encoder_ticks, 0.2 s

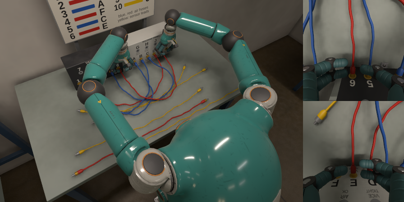R joints 102 56 -63 74 85 -93 -51, 630 -217 75, 10 1 -100, -2 100 1, 22, tips 0 -19 129, 12 18 130, -12 20 131. L joints 114 37 -75 63 91 -90 -40, 626 58 78, 8 0 -100, 1 100 0, 22, tips 0 20 130, 12 -18 130, -12 -18 130. Torso joints 411. Base. Camera -44 322 850, 46 -32 -83, -53 -85 3
3210,2682,1330,2885,3020,993,1471,22,0,-19,129,12,18,130,-12,20,131,3343,2464,1200,2764,3081,1026,1596,22,0,20,130,12,-18,130,-12,-18,130,411,0,0,2048

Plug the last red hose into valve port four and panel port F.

3203,2721,1345,2975,3033,967,1602,21,0,-19,130,12,18,130,-12,18,130,3335,2548,1217,2948,3090,1003,1783,21,0,20,129,12,-18,130,-12,-19,130,410,0,0,2048
